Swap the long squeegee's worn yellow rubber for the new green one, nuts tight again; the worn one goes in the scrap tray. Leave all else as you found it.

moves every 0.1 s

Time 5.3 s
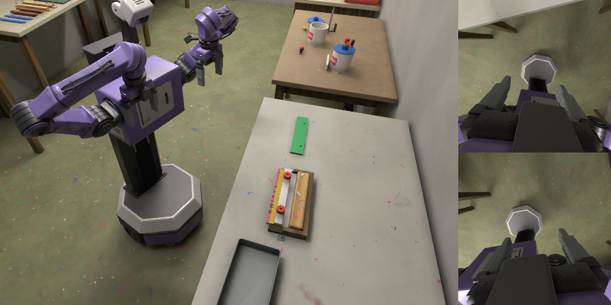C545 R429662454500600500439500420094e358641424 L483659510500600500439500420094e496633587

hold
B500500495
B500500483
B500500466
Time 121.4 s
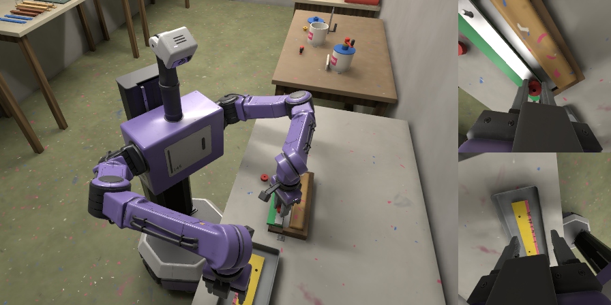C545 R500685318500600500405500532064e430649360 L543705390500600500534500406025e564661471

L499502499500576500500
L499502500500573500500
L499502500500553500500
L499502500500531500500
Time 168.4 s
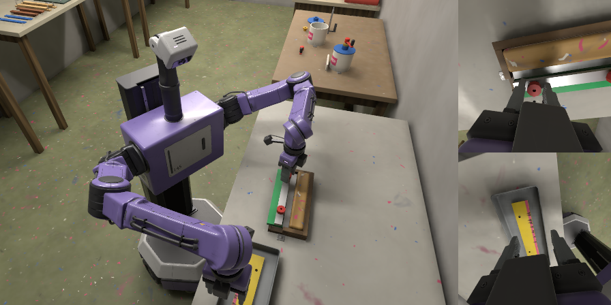C545 R500685318500600500405500532064e430649360 L553706427500600500442500419036e570663508

hold
L499500500500488500500
L500500500500466500500
L500500500500444500500
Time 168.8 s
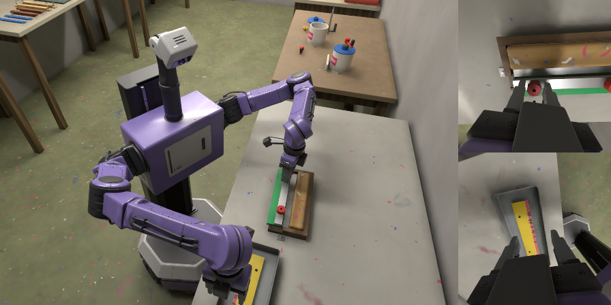C545 R500685318500600500405500532064e430649360 L553706427500600501459500409036e570663508

L500500500500431500500
L500499500500426500500
L500499500500425500500
L500500501500424500500e503509499
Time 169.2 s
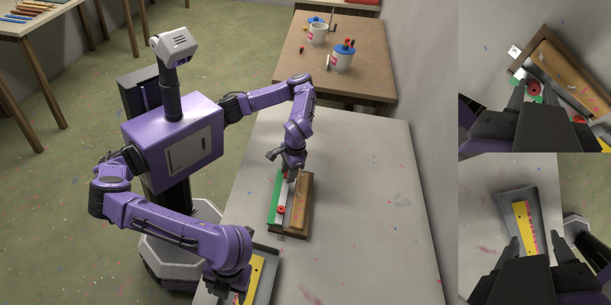C545 R500685318500600500405500532064e430649360 L553706427500600501537501407036e571664507

L500500501500424500500
L500500500500424500500
L500500500500424500500
L500500500500424500500
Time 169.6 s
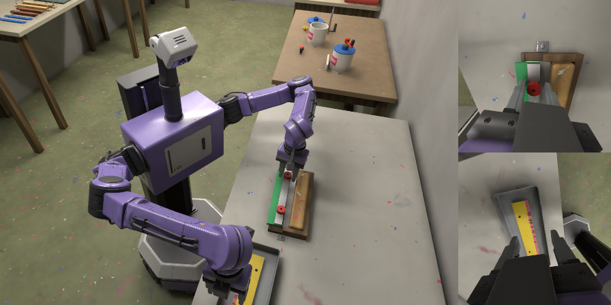C545 R500685318500600500405500532064e430649360 L553706427499600500594501466036e572666507

L499500500500424500500
L500500500500424500500e502508497
L500500500500425500500
L500500500500425500500
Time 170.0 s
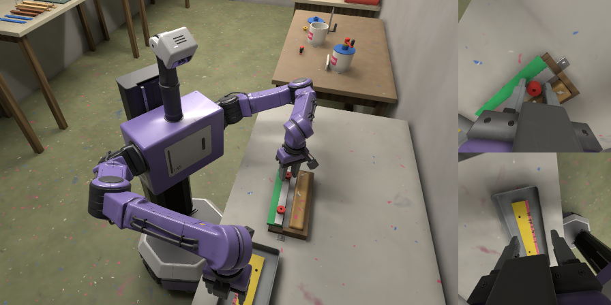C545 R500685318500600500405500532064e430649360 L553706427499600500588501547036e572669507

L500500500500425500500
L499500500500424500500
L500500500500424500500e502509496
L500500500500424500500
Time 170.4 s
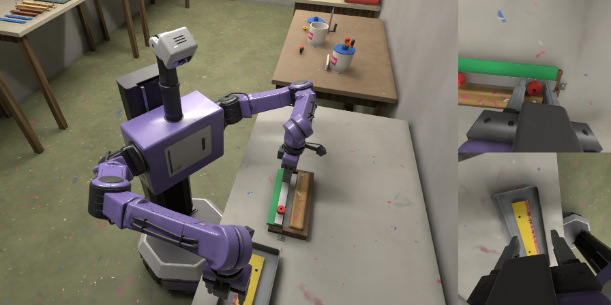C545 R500685318500600500405500532064e430649360 L553706427500600499525501597036e573671506

L500500500501424500500
L500500500501424500500
L500500500500424500500
L500500500500424500500
